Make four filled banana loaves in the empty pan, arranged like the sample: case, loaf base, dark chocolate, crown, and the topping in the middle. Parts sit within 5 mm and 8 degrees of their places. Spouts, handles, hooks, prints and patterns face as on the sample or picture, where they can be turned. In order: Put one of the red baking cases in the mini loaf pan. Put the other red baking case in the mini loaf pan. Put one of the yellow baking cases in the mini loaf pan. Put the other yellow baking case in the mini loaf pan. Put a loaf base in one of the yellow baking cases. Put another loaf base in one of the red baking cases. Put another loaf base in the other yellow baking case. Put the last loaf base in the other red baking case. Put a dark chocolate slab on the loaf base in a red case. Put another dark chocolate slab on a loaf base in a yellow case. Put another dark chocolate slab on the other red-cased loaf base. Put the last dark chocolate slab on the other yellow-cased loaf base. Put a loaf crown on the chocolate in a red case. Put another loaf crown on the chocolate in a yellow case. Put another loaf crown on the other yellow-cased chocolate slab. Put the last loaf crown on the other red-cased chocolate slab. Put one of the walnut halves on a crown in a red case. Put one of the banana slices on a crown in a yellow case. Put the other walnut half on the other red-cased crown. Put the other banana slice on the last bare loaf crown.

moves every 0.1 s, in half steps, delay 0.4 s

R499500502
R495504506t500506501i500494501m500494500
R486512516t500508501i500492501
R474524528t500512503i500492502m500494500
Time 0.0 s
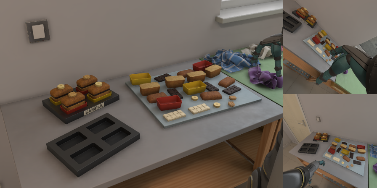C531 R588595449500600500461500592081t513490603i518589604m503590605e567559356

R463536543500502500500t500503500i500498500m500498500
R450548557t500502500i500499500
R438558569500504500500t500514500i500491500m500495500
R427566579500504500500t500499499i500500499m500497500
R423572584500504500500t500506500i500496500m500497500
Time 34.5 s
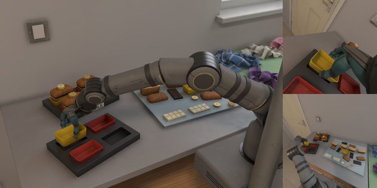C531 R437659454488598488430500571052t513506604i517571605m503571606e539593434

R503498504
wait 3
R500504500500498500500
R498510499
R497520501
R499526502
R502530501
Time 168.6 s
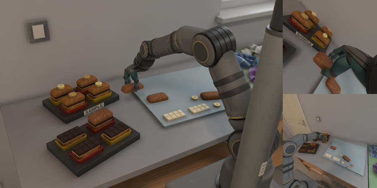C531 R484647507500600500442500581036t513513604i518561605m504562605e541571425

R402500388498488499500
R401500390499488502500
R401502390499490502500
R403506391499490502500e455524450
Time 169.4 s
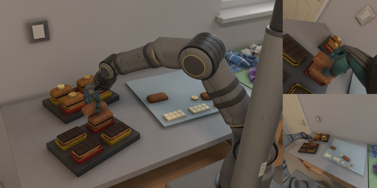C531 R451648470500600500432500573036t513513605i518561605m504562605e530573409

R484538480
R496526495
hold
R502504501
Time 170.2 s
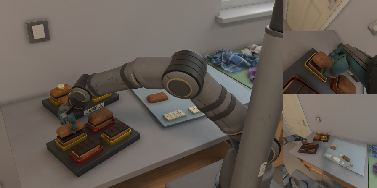C531 R437655454500600500430500571036t513513605i518561605m504562605e522579403

hold
R503498504
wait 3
R499510502503500499500
R499520502504502497500t500503500i500497500
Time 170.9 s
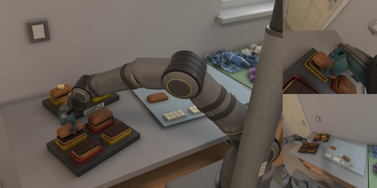C531 R437656454500600500430500571036t513513605i518561605m504562605e522579403

R499520502t500501500i500499500m500499500
R502514501t500499500i500501500m500501500
Rt500499500i500502500m500502500
Rt500498500i500502500m500503500
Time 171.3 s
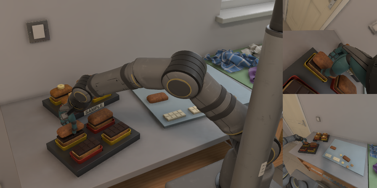C531 R437657455501600501430500571036t513513605i518561605m504562605e521580403

Rt500498500i500503500m500503500
Rt500495500i500507500m500507500
Rt500492500i500510500m500509500
Rt500494500m500508500
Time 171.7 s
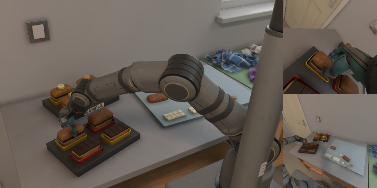C531 R437659455501600502430500572040t512511605i518563605m504564605e520581402

Rt500497500
hold
hold
R501484503
R503468504t500499500i500501500m500501500
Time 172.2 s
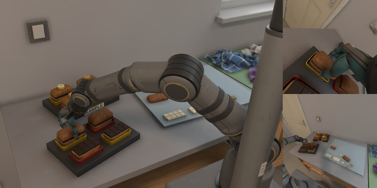C531 R437659455501600502430500572056t512505605i518573606m503573605e520581402

R512450511500502500500
R526442524i500501500
R549450548500504500500m500501500
R573464571500508500500
R591478587500510500500
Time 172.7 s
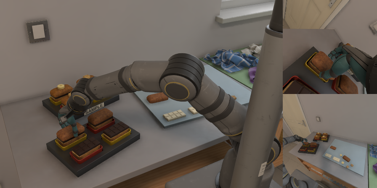C531 R437656455501600502430500572057t512504605i518574605m503574605e521580402

R600486595500512500500
R603492599499512502500
R603496599499514502500
R604498602500516500500
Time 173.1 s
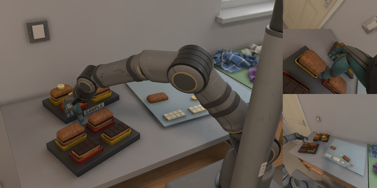C531 R445649463501600502432500574058t512504605i518574605m503575605e528574405

R605500600500516500500
R605500600500516500500
R605500600500516500500
R605500600498516499500
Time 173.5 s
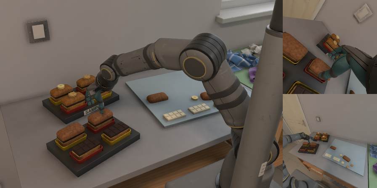C531 R459647476500600501437499578059t512504605i518574605m503575605e533571410

R605500600498516499500
R604500602499516502500
R605502600499516502500
R603506599499514502500
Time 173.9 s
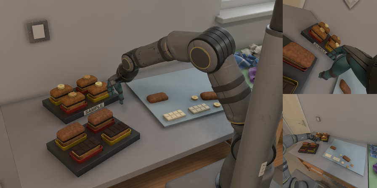C531 R478647494500600501445499584059t512504605i518574605m503575605e540569418

R601514598500514500500
R597530593500512500500
R587544586500510500500
R569558566500508500500
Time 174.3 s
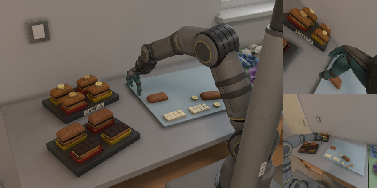C531 R493648509500600500452500588059t512504605i518574605m503575605e543570424

R548564545
R528558525502504501500
R514546512
R504528505
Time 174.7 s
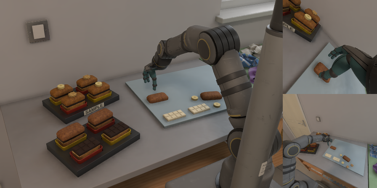C531 R510653526500600500459500591059t512504605i518574605m503575605e547575436

hold
hold
hold
hold
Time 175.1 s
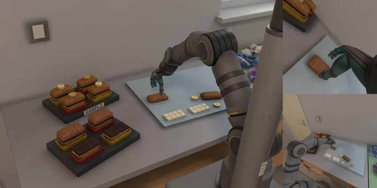C531 R515662530500600500461500592059t512504605i518574605m503575605e548578441

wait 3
R500500500
hold
hold
R501514498
R501528498
R503540499
R502540501t500502500i500498500m500497500
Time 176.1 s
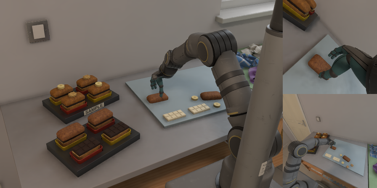C531 R515663530500600500461500592059t512504605i518574605m503575605e548579441

R502530501t500504500i500496500m500495500
R500518500i500496500m500495500
Rt500504500i500495500m500495500
Rt500504500i500495500m500495500
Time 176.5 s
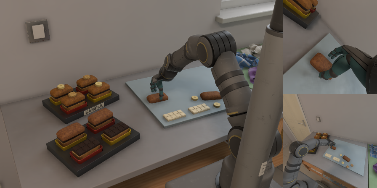C531 R515668530500600500461500592058t512504605i518574605m503575605e548580443

Rt500504500i500495500m500495500
Rt500504500i500495500m500495500
Rt500499500i500495500m500500501
Rt500503500i500498500m500499500
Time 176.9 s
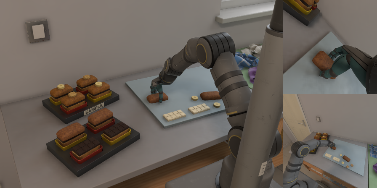C531 R515671530500600500461500592048t512508605i518569605m504568605e548581444

Rt501505500
Rt501507499i500499499m500499499
R500490500i500498499m500498499
R500474500500498500500i500496500
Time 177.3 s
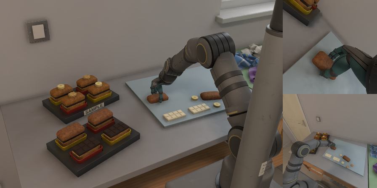C531 R515671530500600500461500592045t512508605i518565606m504566606e548581444

R498452495500496500500t500504500m500497500
R493430487500494500500e498470467
R482416467500492500500
R466408442500488500500
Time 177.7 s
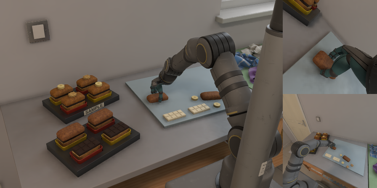C531 R515669530500600500461500592042t513511604i518566605m504566605e548581444

R451418415500484500500t500506500i500496500m500497500
R438436394498480499500
R432458380498478499500
R427476372498478499500
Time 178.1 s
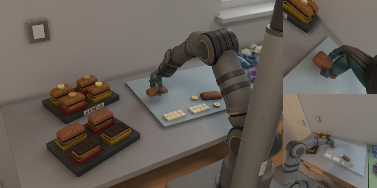C531 R513659527500600501458499591041t513511604i518564606m504565605e548577439

R426488369498478499500
R425496371499478502500
R425500371499478502500
R425502371500478500500
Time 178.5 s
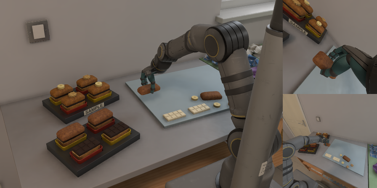C531 R502649507500600500447500585039t513512605i518563606m504564606e549567424

R425502371498480499500
R426506374498482499500
R435512386498486499500
R445522403t499506499i499495499m500497499
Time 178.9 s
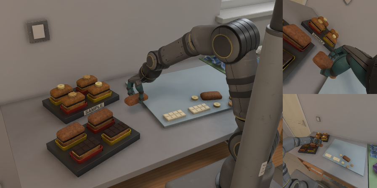C531 R491648489500600501438499578038t513512605i518563606m504563606e551564416

R461530430499494502500
R477536460
R491532483
hold
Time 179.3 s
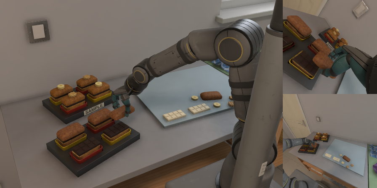C531 R478650467501600500430500572038t513513605i518563606m504563605e551562408

hold
hold
hold
R501500503
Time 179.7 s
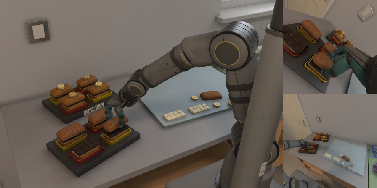C531 R475655461500600500429500571036t512513604i517562606m503562605e548563407

hold
R501506503500502500500
R501514503500504500500
R501520503t500503500i500498500m500499500
R501516503500504500500t500499500i500501500m500501500
R501510503500502500500
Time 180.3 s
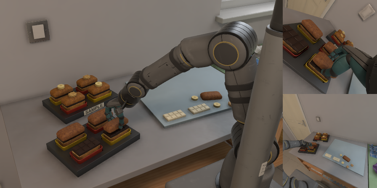C531 R475656461500600500429500571036t512513604i517562606m503562605e547563407

R502504501t500498500i500502500m500502500
Rt500498500i500502500m500502500
Rt500497500i500503500m500503500
Rt501492500i500510500m500509500
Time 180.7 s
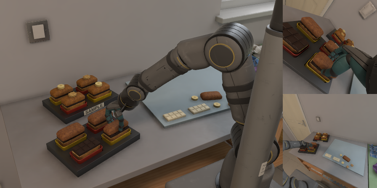C531 R475659462500600500431500572038t512512604i517563606m503563605e545564406

Ri500510500m500509500
Rt501496500
hold
hold
hold
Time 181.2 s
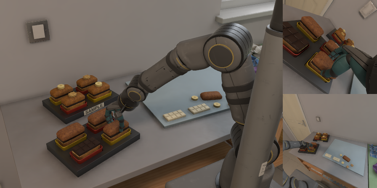C531 R475659461500600500431500572049t512507604i517569606m503569605e545564406

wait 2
R502484501
R503468504t500499500m500501500
R514450512500502500500
R528442523500504500500
R558450544500508500500m500501500
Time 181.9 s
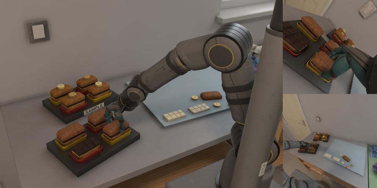C531 R475659461500600500431500572057t512505604i517574606m503574605e545564406

R584464563500510500500
R606480577500514500500
R613488584498516499500
R617494586500518500500
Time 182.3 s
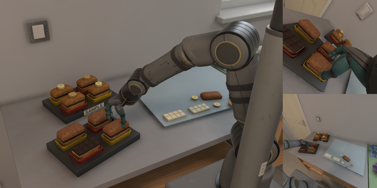C531 R477652463500600500431500573058t512504604i517574606m503574605e549563406

R619498587500520500500
R619500587500522500500
R618500589501522498500
R618500589501524498500
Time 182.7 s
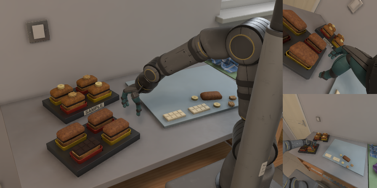C531 R494648475500600500438500578058t512504604i517574606m503575605e559561408

R618500589501524498500
R618500589500524500500
R619500587500524500500
R619500587500524500500
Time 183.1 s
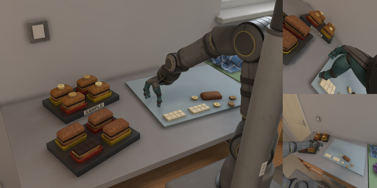C531 R513647489500600500447500585058t512504604i517574606m503575605e561561410

R619500587501524498500
R619502587501522498500
R618502589501522498500e490526563
R618506589500520500500e493532570
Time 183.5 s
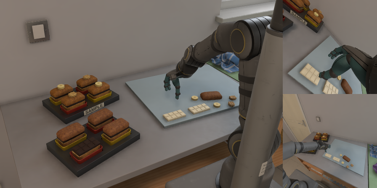C531 R530647502500600500458500591058t512504604i517574606m503575605e560561414

R615514585500520500500
R609528579500516500500
R599544574500514500500
R578558557502512501500
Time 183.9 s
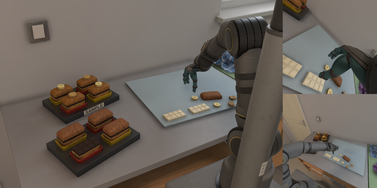C531 R549648516500600500470500595058t512504604i517574606m503575605e559564423

R556566543
R533560523503506499500
R516548512
R504530505
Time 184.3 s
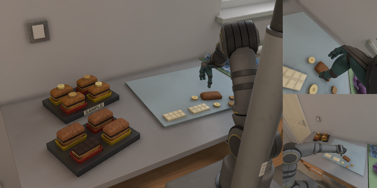C531 R569652531500600499481501598058t512504604i517574606m503575605e561573439

hold
hold
hold
hold
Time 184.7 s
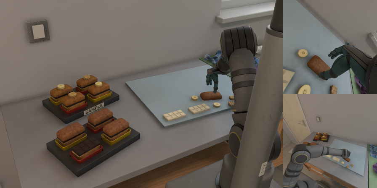C531 R575662535500600500484500599058t512504604i517574606m503575605e563577444

R500514500
R501528498
R501538498
R500538500t500503500i500499500m500497500
R500528500t500506500i500497500m500495500
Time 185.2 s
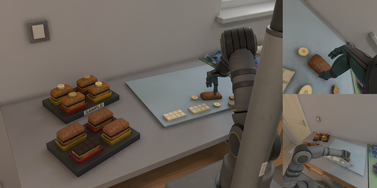C531 R575663535500600500484500599058t512504604i517574606m503575605e563578444

R498518499m500495500
Rt500505500i500496500m500495500
R500504500t500505500i500496500m500495500
Ri500496500m500495500
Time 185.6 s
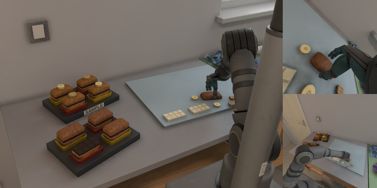C531 R575668535500600500484500599058t512504604i517574606m503575605e564579446

Rt500499500i500496500m500499500
Ri500495500m500501500
Ri500498500m500501500
Rt500505500m500498500
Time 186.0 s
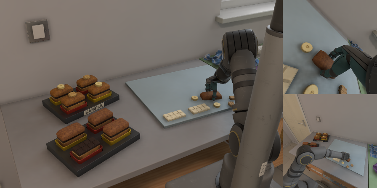C531 R575670535500600500484500599047t513510604i517570606m503569605e565580447

Rt501507500
R500490500
R500476500i500497500m500498500
R498452499500498500500i500496499m500497499
R497430498
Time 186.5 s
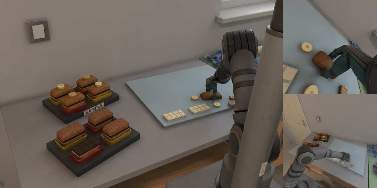C531 R575671535500600500484500599045t512510604i517567606m503568605e565580447

R489404496500494500500t500505499
R475386491500492500500
R452380483500490500500
R429384472498490499500
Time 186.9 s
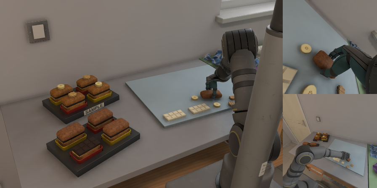C531 R574666535500600500483500599042t513512605i517566605m503567605e564578444

R404404462498488499500e467464436
R386428454498486499500
R373456449499486502500t499504500i500497500m500497500
R367476446499484502500
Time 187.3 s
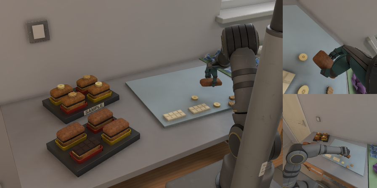C531 R571651534500600501480499598041t513513604i517566605m503566605e562573439

R364490444499484502500
R364496440500484500500
R364500436500482500500
R367500430500482500500t500505500
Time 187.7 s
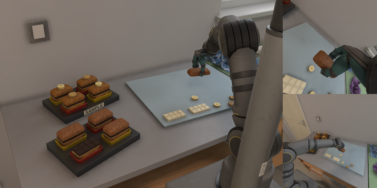C531 R554637527500600500473500596040t513513604i517566605m503566605e557567428

R370500425500482500500
R374500423500482500500
R377498417499482502500
R381498413499482502500
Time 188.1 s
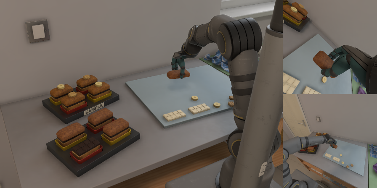C531 R532636517500600500464500593039t512513604i517565605m503565605e555564420

R385498406499482502500
R388500401500482500500t501504499i500497500m500497500
R393500397500482500500
R398500392498482499500
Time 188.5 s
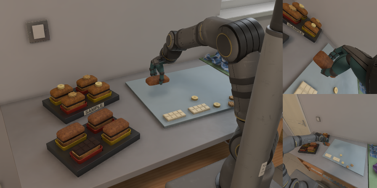C531 R510636505500600500455500589038t512514605i517565605m503565605e553563414

R402500388498482499500
R406498386499482502500
R410498383499484502500e487500470
R411500381499486502500
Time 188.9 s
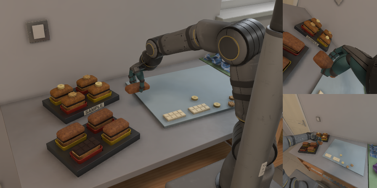C531 R492636489500600501446500584037t513514604i517564605m503564605e553562409

R411506381500486500500
R412514382500486500500
R418530388500488500500
R425550396499490502500
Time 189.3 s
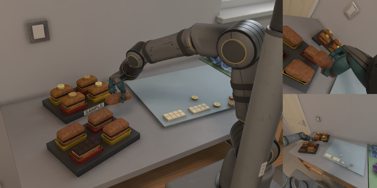C531 R474636468500600500437500578037t513514604i517564605m503564605e551562404

R440568418499492502500
R460580445
R480576470500496500500t499504500
R492564489
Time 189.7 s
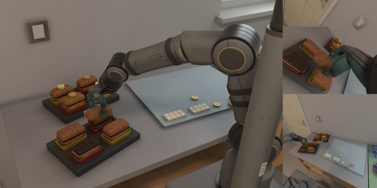C531 R460639449500600500432500573037t513514604i517564605m503564605e544564399

R499542497
R502524501
hold
hold
